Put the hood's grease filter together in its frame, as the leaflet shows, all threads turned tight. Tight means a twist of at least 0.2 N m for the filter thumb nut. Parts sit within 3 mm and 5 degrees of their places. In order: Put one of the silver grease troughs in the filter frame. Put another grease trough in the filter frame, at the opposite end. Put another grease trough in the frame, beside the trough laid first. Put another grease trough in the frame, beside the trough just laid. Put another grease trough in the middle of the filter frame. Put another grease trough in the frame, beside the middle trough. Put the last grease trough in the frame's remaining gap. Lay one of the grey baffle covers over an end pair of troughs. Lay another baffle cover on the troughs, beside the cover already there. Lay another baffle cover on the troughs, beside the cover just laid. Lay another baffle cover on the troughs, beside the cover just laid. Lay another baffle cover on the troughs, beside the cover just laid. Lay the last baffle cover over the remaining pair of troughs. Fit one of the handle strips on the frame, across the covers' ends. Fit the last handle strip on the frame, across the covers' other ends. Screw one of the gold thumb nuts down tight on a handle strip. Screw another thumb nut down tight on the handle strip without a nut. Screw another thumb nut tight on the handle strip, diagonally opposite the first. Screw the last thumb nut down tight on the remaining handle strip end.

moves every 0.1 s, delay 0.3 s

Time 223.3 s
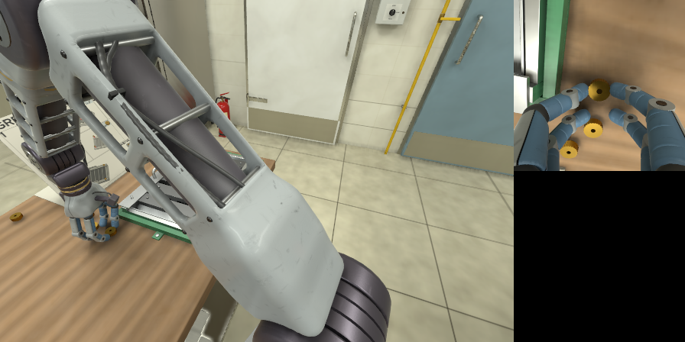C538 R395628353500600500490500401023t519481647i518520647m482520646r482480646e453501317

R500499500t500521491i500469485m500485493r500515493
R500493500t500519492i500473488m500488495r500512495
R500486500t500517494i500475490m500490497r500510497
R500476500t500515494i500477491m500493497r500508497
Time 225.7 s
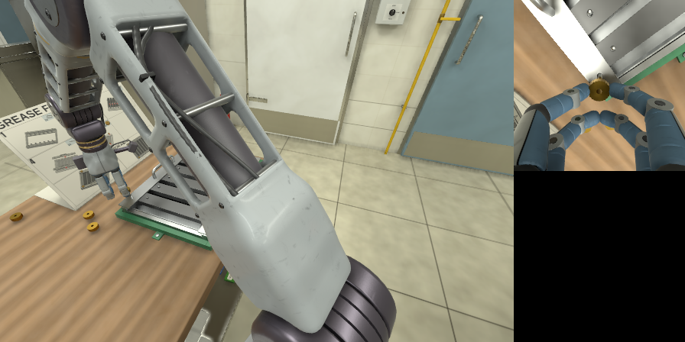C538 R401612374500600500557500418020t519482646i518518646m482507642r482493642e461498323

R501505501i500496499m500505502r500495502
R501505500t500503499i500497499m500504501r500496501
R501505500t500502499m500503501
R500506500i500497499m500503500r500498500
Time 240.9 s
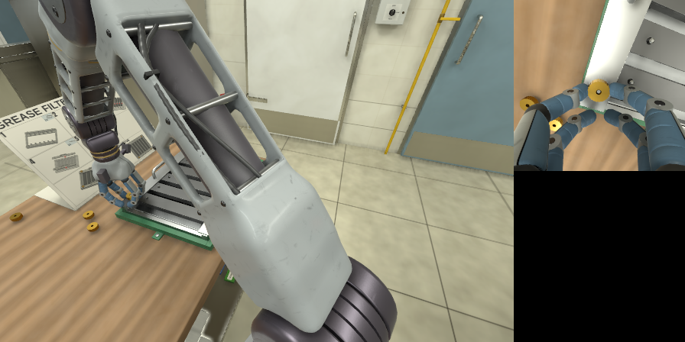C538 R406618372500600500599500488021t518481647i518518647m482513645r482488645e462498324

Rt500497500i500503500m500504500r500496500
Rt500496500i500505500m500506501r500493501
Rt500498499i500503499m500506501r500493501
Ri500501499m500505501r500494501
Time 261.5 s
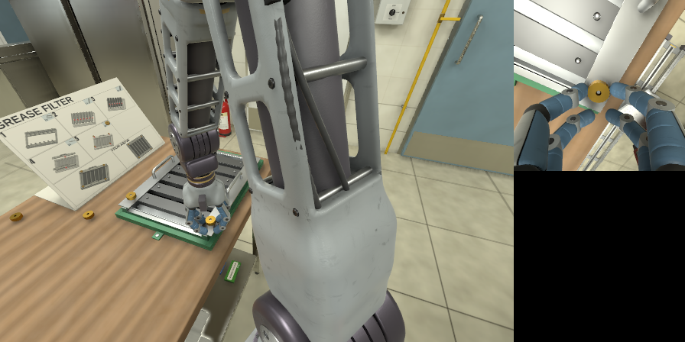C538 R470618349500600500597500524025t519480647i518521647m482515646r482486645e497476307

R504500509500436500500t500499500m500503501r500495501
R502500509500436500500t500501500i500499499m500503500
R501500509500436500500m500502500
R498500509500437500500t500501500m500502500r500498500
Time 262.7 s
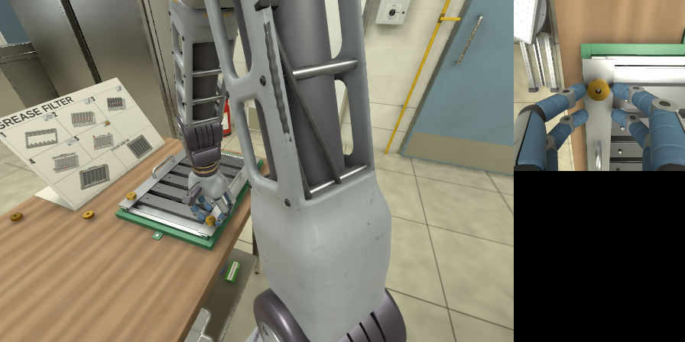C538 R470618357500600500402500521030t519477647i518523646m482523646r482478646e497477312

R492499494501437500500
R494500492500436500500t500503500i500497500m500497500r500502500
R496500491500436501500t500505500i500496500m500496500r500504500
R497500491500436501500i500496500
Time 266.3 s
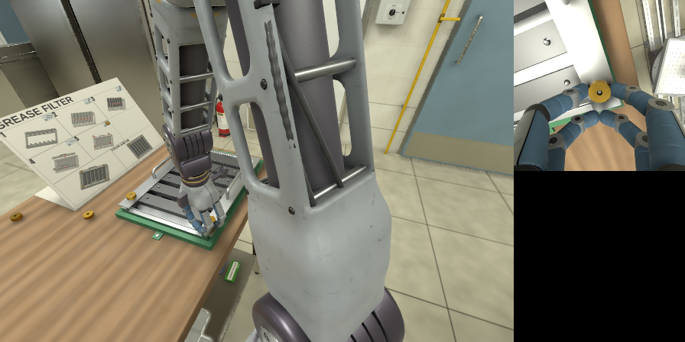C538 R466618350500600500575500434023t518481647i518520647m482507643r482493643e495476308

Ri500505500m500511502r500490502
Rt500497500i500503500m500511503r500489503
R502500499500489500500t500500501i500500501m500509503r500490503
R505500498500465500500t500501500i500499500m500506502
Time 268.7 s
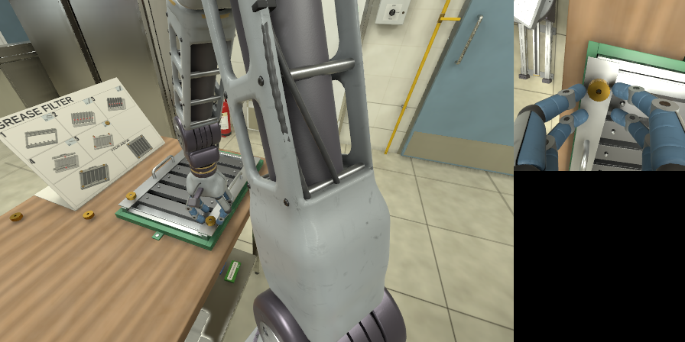C538 R469618357500600500400500502030t518477646i518523646m482522646r482477647e496477312

R494499493500437500500t500502500i500497500m500498500r500503500
R496499492500437501500t500504500i500495500m500496500r500505500
R497500491500436501500r500505500
R499500490500436500500t500504500i500495500m500496500r500504500
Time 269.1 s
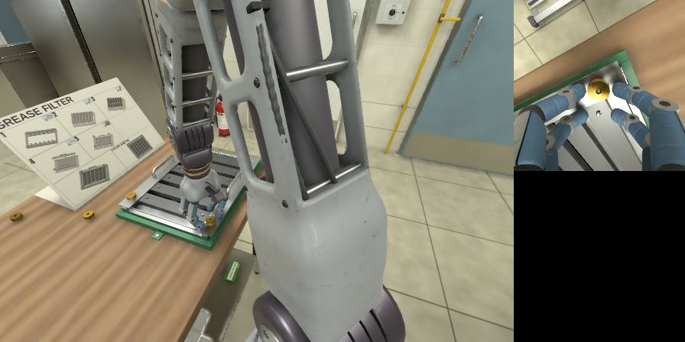C538 R465618355500600500436500423030t518477646i518523646m482522646r482477647e494478312

R500500493500459500500t500504499i500493498m500494498r500507498
R500500501500506500500t500517493i500474488m500475489r500525488
R500500507500545500500t500530484i500459475m500462476r500539475
R501500510500561500500t500531483i500458473m500465477r500535476
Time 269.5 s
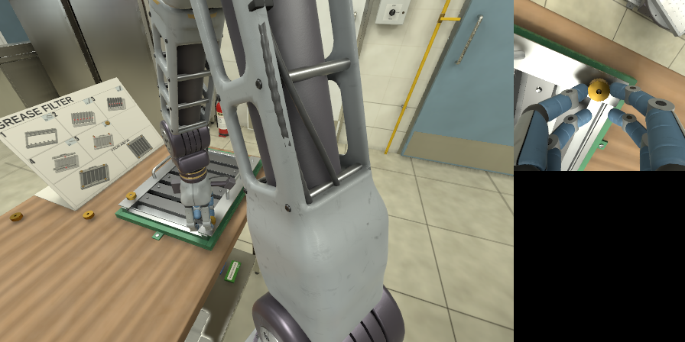C538 R464618352500600500518500402023t518480647i518519647m482518646r482482647e494477310

R504500509500563500500t501529485i500460477m500474484r500526484
R505500508500564500500t501526487i500463479m500477486r500523486
R507499507500564499500t501525489i500464481m500478488r500522488
R508500505500564499500t500524489i500466482m500479489r500520489
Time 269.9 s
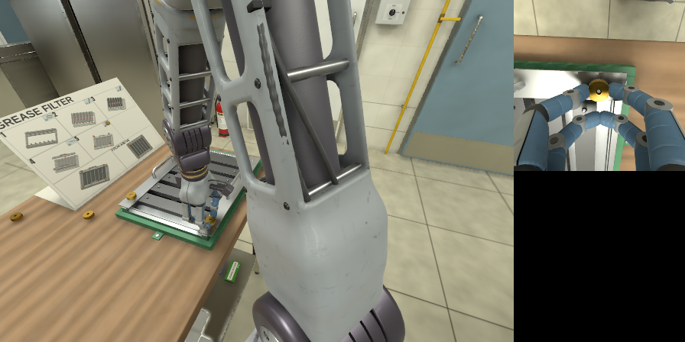C538 R465618354500600500461500408018t518483645i518517646m482505641r482496641e494477311

R509500503500563500500t500523490i500467483m500481490r500519489
R510500501500564500500t500521491i500470485m500483491r500517491
R510500499500564500500t500518493i500473488m500486493r500514493
R509500497500564500500t500517493i500475489m500488494r500512494
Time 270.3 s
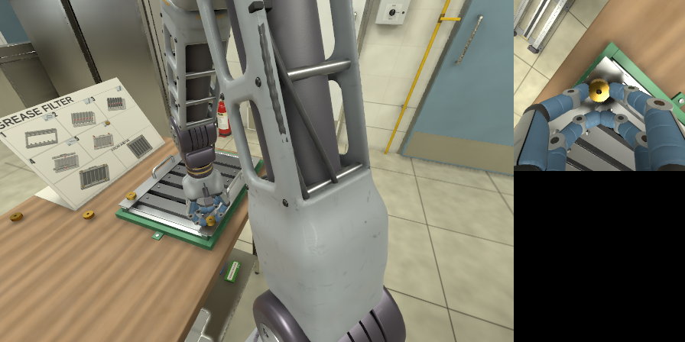C538 R468618357500600500404500473019t518483646i518517646m482506642r482495642e495478312

R508500495500563500500t500515494i500477490m500490495r500510495
R507500493499564500500t500514494i500480491m500492496r500508496
R505500492499564500500t500513495i500481493m500493497r500507497
R503500491500564499500i500482493m500494497r500506497
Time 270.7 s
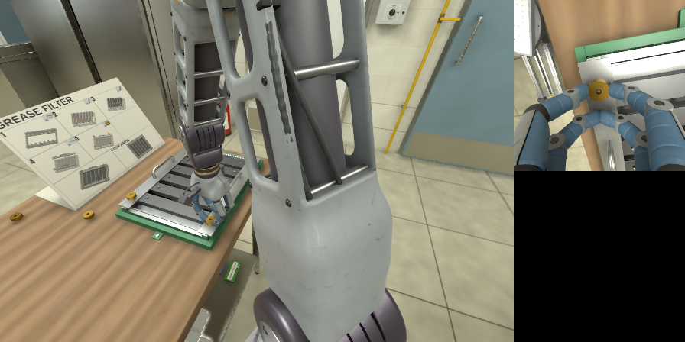C538 R471618356500600500418499558019t518482646i518517646m482506642r482495642e497477312

R501500490500563499500
R499500490500563500500t501512495r500506497
R497500491500564500500m500494498
R495500492500564500500
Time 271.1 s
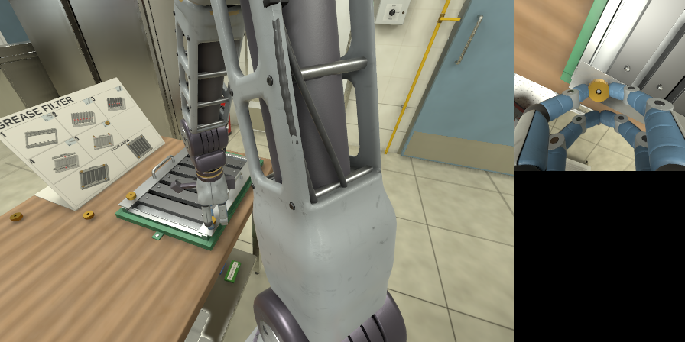C538 R473618353500600500494500600020t518482646i518518646m482506642r482495642e498476310

R493500493499564500500
R492500495499564500500
R491500497500564500500
R490500499500564499500
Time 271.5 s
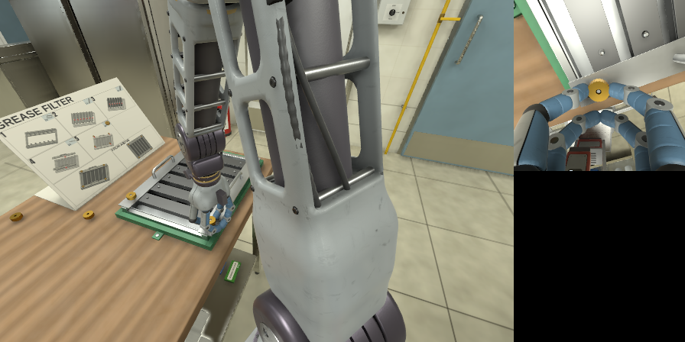C538 R472618349500600500573500568020t519482646i518518646m482507643r482495642e498476308

R490500501500564500500t500507498i500490497m500497499r500503499
R490500503500564500500t500501500i500499500m500499500r500501500
R493500504500552500500t500499500i500501500m500501500r500499500
R496501503500529500500
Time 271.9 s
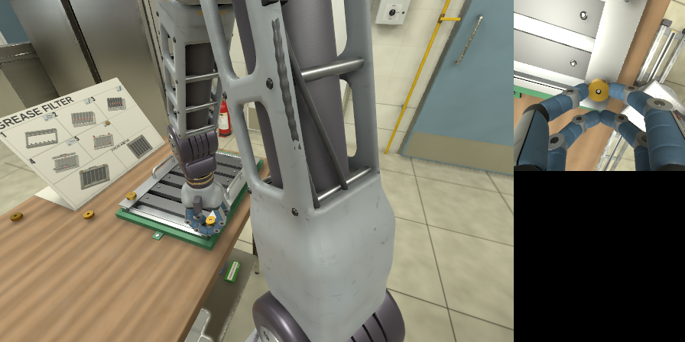C538 R468618348500600500599500485020t519482646i518518646m482507643r482495642e497476307

Rt500499500m500501500r500499500
R500500500500501500500t500499500i500500499m500501500r500499500
Rt500496500i500503500m500504500r500496500
Ri500504500
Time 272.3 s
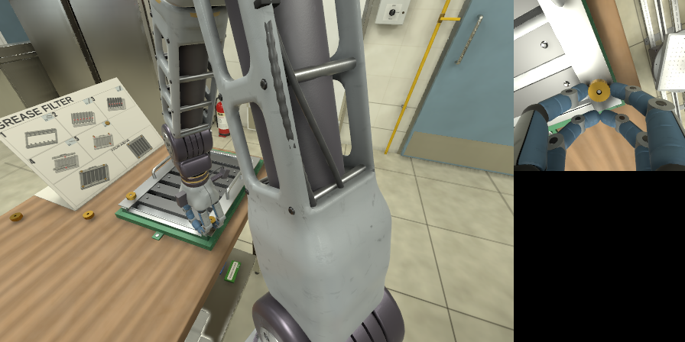C538 R466619349500600500574500432024t518480646i518520647m482508643r482493643e495476308

Ri500503500
R501500499500493500500i500501500m500508502r500492502
R504500497500470500500t500501500m500509503r500490503
R507500496500449500500m500509503r500490503
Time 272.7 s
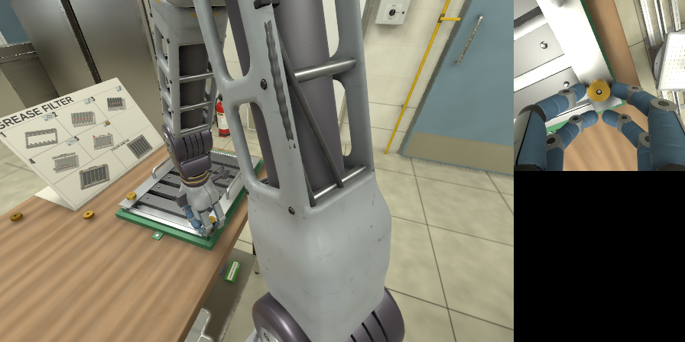C538 R466618349500600500574500432030t518477646i518522646m482511643r482490643e495476308

R509500497500438500500r500493502
R510500499500437500500m500503501
R510500501500437500500m500502500
R509500503500436501500
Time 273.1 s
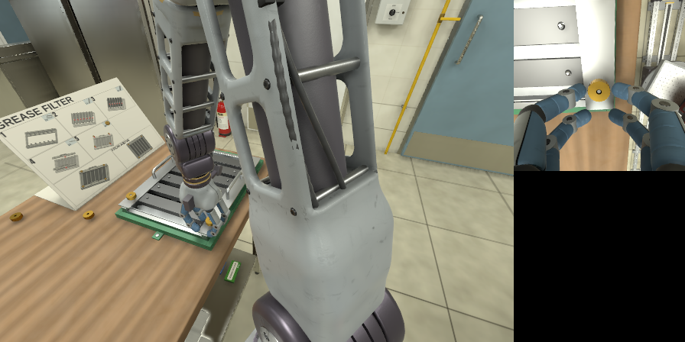C538 R468618348500600500597500474030t518477646i518523646m482520646r482480646e496476308

R508500506500436501500
R507500507500436500500r500499500
R504500508500436500500
R503500509500436500500
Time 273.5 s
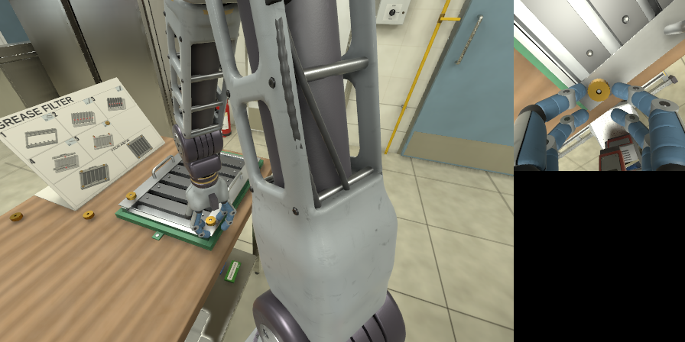C538 R471618349500600500581500559030t518477646i518523646m482522646r482478646e498476307

R501500510500437500500
R499500509500437500500
R496500509500436501500
R495500508500436501500
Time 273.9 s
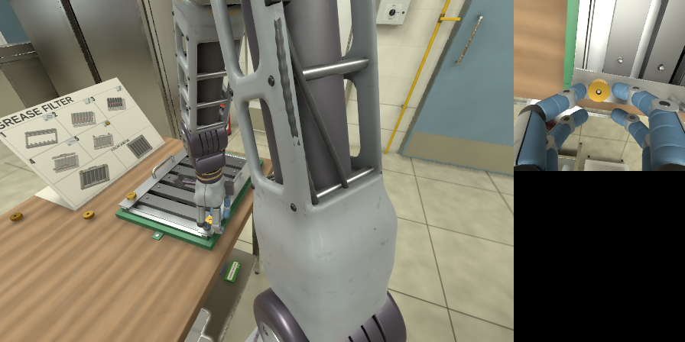C538 R473618352500600500505500600030t518477646i518523646m482523646r482477646e499476309

R493500507500436500500
R492500505501437500500
R491500503500437500500
R491500501500436500500
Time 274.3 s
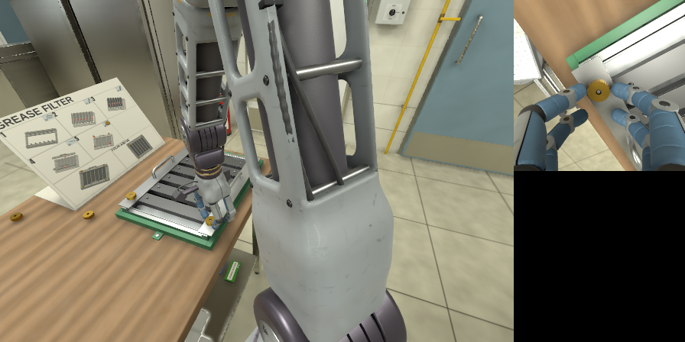C538 R472618356500600500426500567030t518477646i518523646m482523646r482477646e498477311

R490500499500436501500
R491499497500437501500
R492499495500437500500
R493500493500436500500t500502500i500498500m500498500r500502500
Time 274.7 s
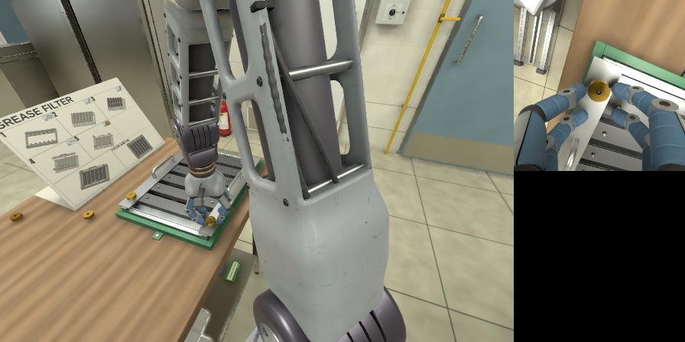C538 R468618357500600500401500484030t518477646i518523646m482523646r482477646e496478312

R495500492500436501500t500504500i500496500m500495500r500505500
R497500491500437501500t500504500i500496500
R499499490500437500500t500504500i500496500m500495500r500505500
R500500492500451500500t500505499i500493498m500493498r500507498
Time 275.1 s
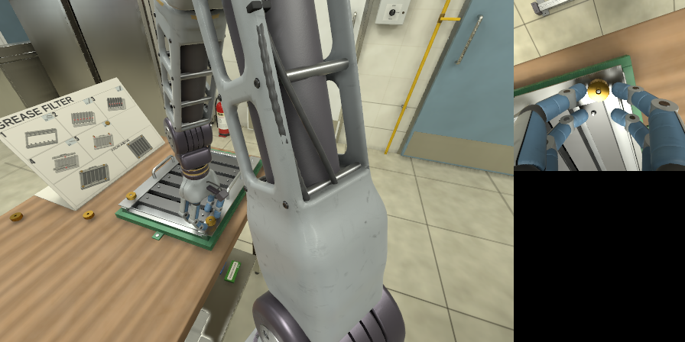C538 R465618355500600500450500413028t518478646i518522646m482522646r482478646e494478311

R500500499500495500500t500519492i500474488m500475488r500525488
R499500506500538500500t500531483i500460475m500462475r500538475
R501500509500560500500i500462477m500469480r500531480
R502500509500564500500t500528486i500464480m500477487r500523487
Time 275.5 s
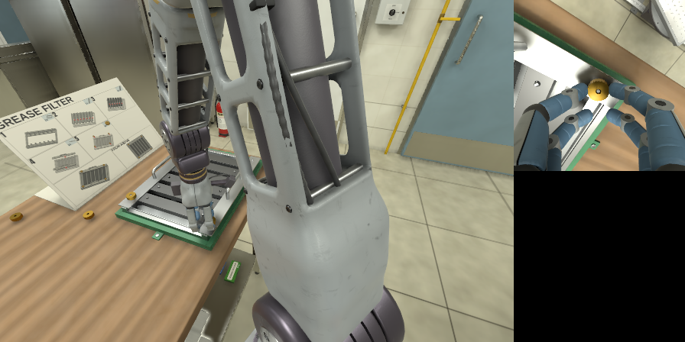C538 R464618352500600500522500402022t519480647i518518646m482514645r482485645e494477309

R504499509500564500500t500526488i500466482m500479489r500521489
R505499508500564500500t500525488m500480489r500520489
R507499506500565500500t499524489i500468484m500481489r500519490
R508499504500564499500t499522490i500470486m500483491r500517491
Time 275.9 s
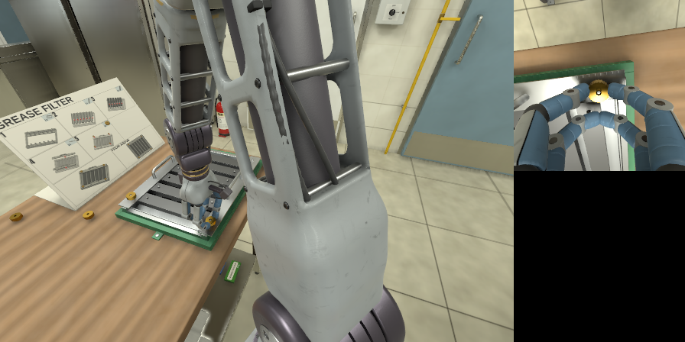C538 R465618355500600500446500416018t519482646i518517645m482505641r482495641e494477311

R508499502500564499500t499520491i500472487m500485492r500515492
R509500501500564500500t500519492i500474488m500487493r500513493
R509499499500564500500t500518493i500475489m500488494r500512494
R508499497500564500500i500476490m500489495r500511495
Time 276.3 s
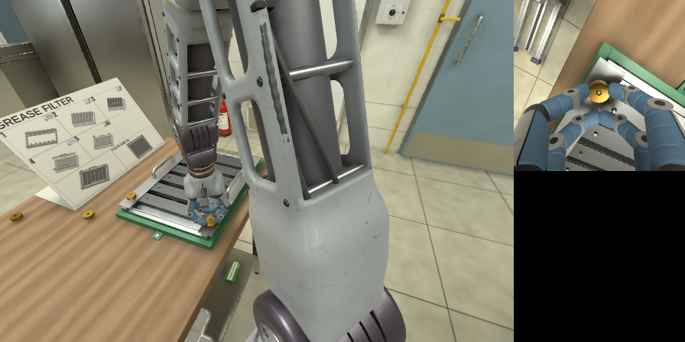C538 R468618357500600500401500489019t518482646i518517646m482505642r482495642e496478312

R507500494500564499500t500517493i500477490m500490495r500510495
R506500493500564500500t500516494i500479492m500491496r500509496
R504499492500564500500t500515495i500481493m500493497r500507497
R503499491500564500500t500514495i500482494m500494498r500506498
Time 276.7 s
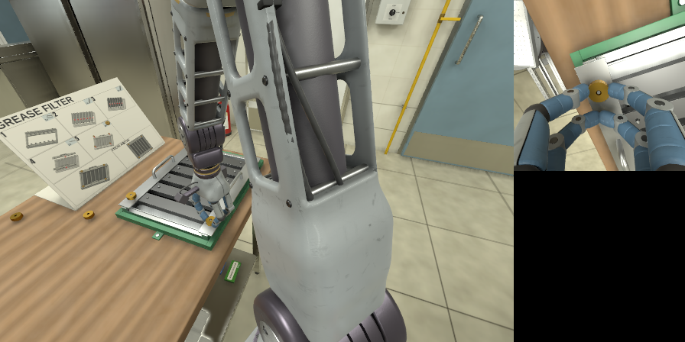C538 R472618356500600500429500570019t518482646i518517646m482505642r482494642e497477311

R500500491500563499500t500513495i500483494m500496498r500504498
R498500491499563500500t500510496i500486495m500498499r500502499
R496500491499563500500t500508497i500490496m500502500r500498500
R495500492500564500500t500505498i500493498m500501500r500499500
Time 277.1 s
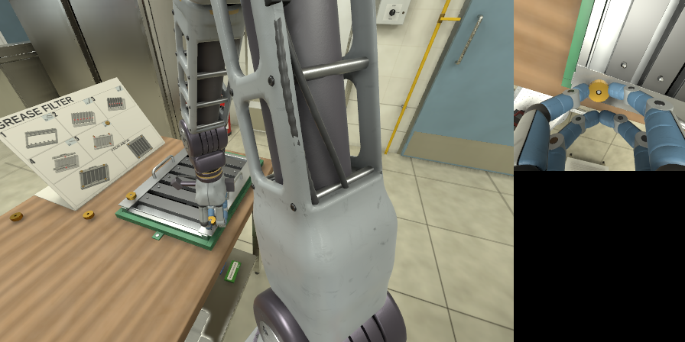C538 R473618352500600500510500600020t518482647i518518646m482506643r482494643e499476309

R493500494500564499500t500501500i500498500m500499500r500501500
R493500496500556500500t501500500i500499500m500499500r500501500
R495500498500533500500t501500500i500500499
R499500500500503500500t500499500i500500499m500501500r500499500
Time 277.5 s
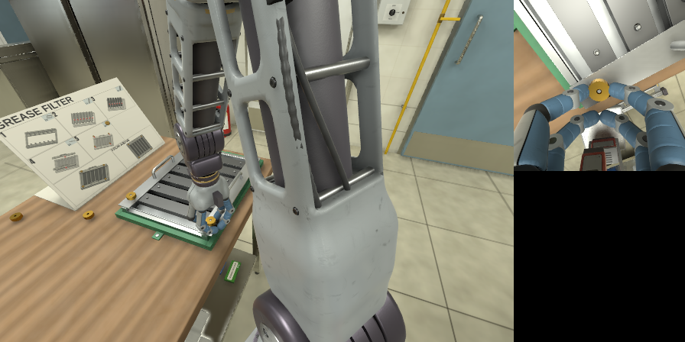C538 R471618349500600500583500556021t517481647i518519647m482507643r482492643e498475307

R504500502500471500500i500501500
R507500504500448500500t500496500i500503500m500504500r500496500
R508500506500438500500i500505500m500510502r500490502
R506500506500443500500i500504500m500512503r500489503
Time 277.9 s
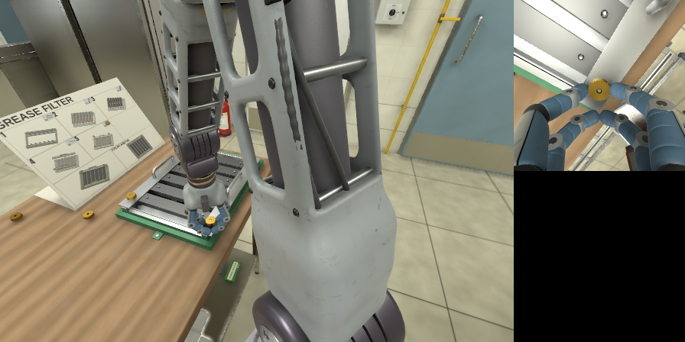C538 R470618348500600500596500527024t518480647i518520647m482507643r482492643e497476307

R503500504500466500500t500500499i500501500m500511503r500490503
R501500502500487500500i500499500r500493502
Rm500504501
hold
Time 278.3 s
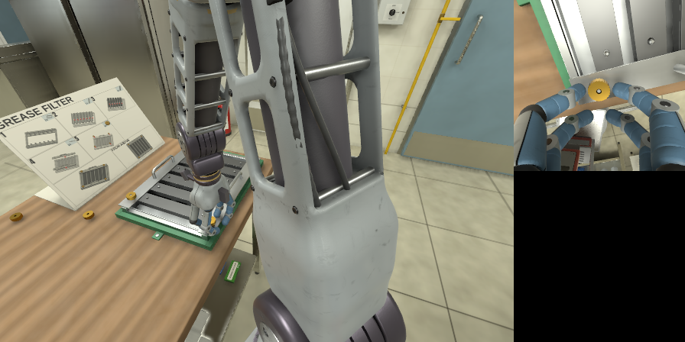C538 R473618350500600500550500587032t518476647i518524647m482517645r482483645e498476308

Rm500500501r500500501
Rt500503500i500496500m500496500r500504500
R501500500500501500500t500504500i500495500m500495500r500505500
Ri500495500m500494500r500506500
R501500499500501500500t500501501i500495500m500495500r500505500
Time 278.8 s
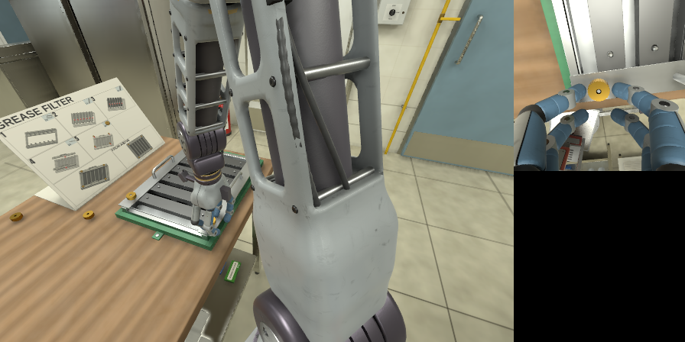C538 R473618351500600500546500589030t518477646i518523647m482522647r482478647e498476308

R500500499500501500500t500499500i500495500
Rt500510497i500486495m500487495r500513495
R500501500500501500500t500524489i500468483m500470483r500530483
R500501500500502500500t500534481i500454468m500458469r500542469
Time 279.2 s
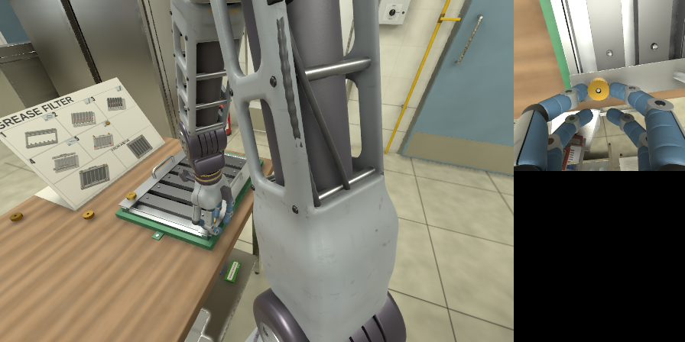C538 R473618350500600500547500588023t518480647i518519647m482516647r482484647e499476308

R499500499500511500500t500534480i500454467m500466473r500534473
R498500497500523500500t500535480i500453467m500465474r500535474
R497499496500532500500
R496499496500534500500
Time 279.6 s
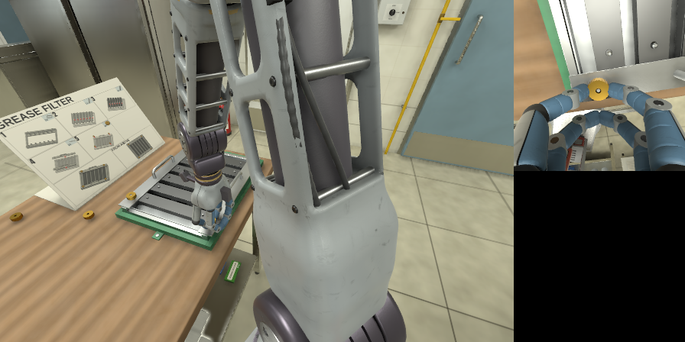C538 R473618350500600500549500587018t518482646i518517646m482505642r482495642e499476308

R496500497500535500500
R495499497500535500500
R495499498500535500500
R495500499500535500500
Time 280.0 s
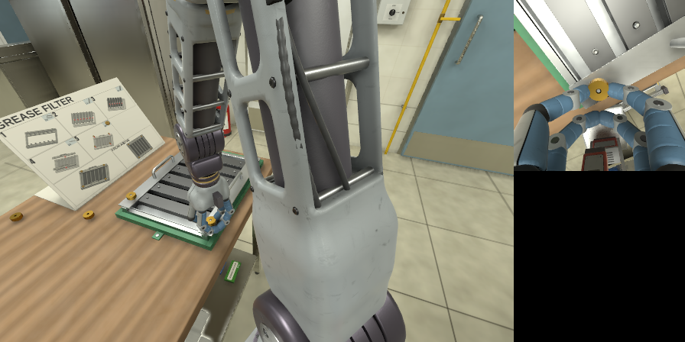C538 R472618349500600500581500559018t517483646i518517646m482505642r482495642e498476308

R496500499500526500500
R498499500500513500500
hold
hold
